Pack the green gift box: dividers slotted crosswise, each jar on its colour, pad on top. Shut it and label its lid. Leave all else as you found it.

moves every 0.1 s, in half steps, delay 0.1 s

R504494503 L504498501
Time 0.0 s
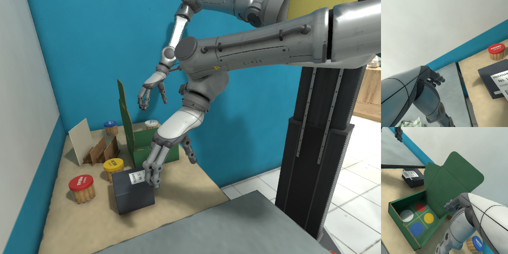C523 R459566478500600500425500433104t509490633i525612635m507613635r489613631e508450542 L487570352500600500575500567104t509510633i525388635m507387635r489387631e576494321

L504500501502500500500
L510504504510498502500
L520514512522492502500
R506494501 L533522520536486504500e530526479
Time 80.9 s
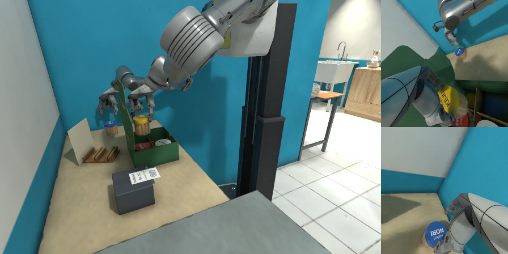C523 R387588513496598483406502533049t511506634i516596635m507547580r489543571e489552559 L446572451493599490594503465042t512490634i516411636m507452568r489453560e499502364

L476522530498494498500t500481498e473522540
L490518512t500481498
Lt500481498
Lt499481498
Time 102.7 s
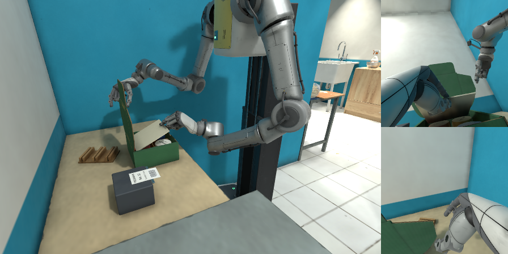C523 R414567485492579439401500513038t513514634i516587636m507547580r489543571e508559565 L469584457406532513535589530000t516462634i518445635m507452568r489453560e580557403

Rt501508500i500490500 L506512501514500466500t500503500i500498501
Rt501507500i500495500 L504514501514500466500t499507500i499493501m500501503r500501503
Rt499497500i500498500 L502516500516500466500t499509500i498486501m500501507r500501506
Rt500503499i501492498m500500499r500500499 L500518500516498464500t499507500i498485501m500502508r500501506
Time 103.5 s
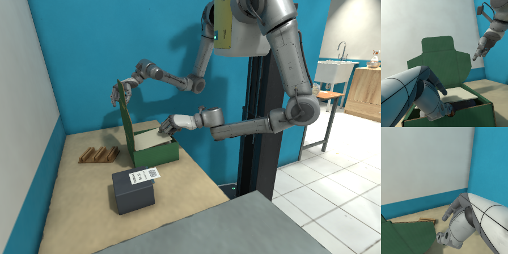C523 R414567485492579439401500513018t515526634i517573635m507547580r489543572e508559565 L470593457433570525571552547012t515470634i516431636m507453578r489456569e596555417

Rt500501500i499500500m500499500r500500499 L506494499513498472500t499504501
Rt500503500i500498500m500499500 L506496499511500471500
Rt500498501i500504501m500500501r500500501 L506498503511500471500t500499500m500500501
L506496503511500473500
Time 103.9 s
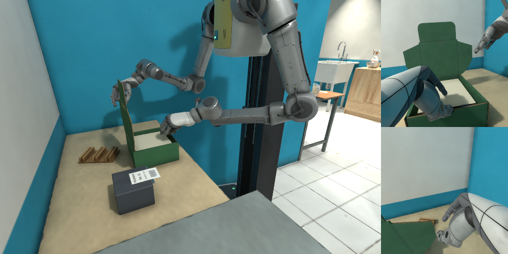C523 R415567485492579439401500513013t515529634i517571635m507546580r489543571e508559565 L471593458449580532580531551016t514474634i517432636m507453579r489457571e598556423

L506476503507500483500t501497500
Ri499501500 L505454497t501497500
L499444471t501497500
L492444442504498501500t501497500e486492439
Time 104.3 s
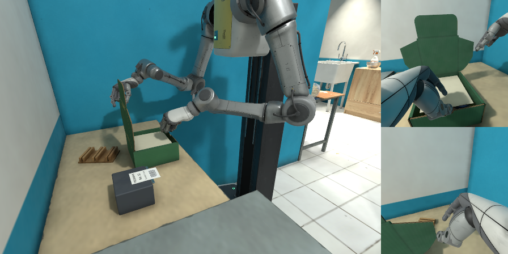C523 R414567485492579439401500513016t515528634i517573635m507547580r489543571e508559565 L472588458459584537583517552013t515471634i517432636m507453580r489457571e594556418

L489460413511496504500e499480425
L490476395519492507500t500498500e517470428
L497480390523490510500e530462434
L503478391525490510500e533460441
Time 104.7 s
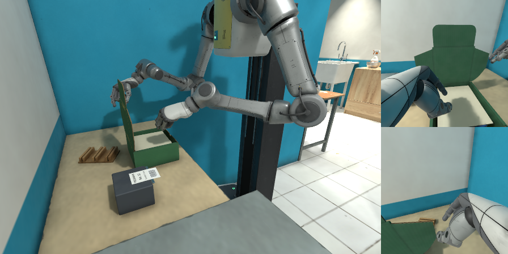C523 R414567485492579439401500513016t515528634i516573635m507547580r489543571e508559565 L470580441456579543581515556010t515468634i517432636m507453580r489457571e595552403

L500474394525490510500e528460446
L494472397523490510500e517464448
L484472398523490510500e505468450
L475472400523490510500e494474452
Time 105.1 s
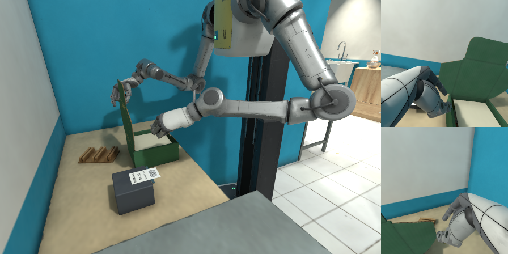C523 R415567485492579439401500513016t515528634i516573635m507547580r489543571e508559565 L469575420448568552577510563009t516467634i517432636m507453580r489457571e601543389

L466470407523490510500e481480456
L458474417521490510500e472488465
L455484454517492507500
L459494491513492504500
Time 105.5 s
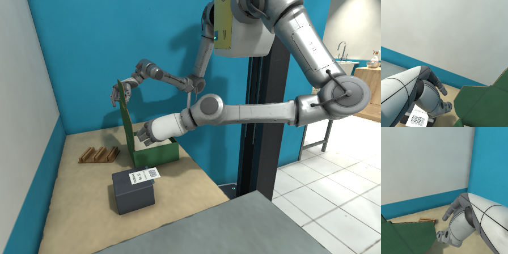C523 R414567485492579439401500513016t515528634i516573635m507547580r489543571e508559565 L462568399440554560572503569009t516467634i517432636m507453580r489457571e597537379

L468502521
L480506533
L492504525
L500500510500500502500
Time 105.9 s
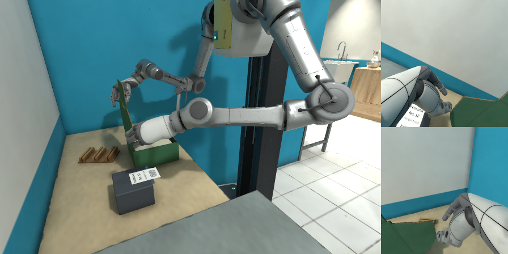C523 R414567485492579439401500513016t515528634i516573635m507547580r489543571e508559565 L453568398436547561569499572009t516467634i517432636m507453580r489457571e591543382

hold
hold
R506502491 Lt500501500i500499500
R511506482 Lt500503500i500497500
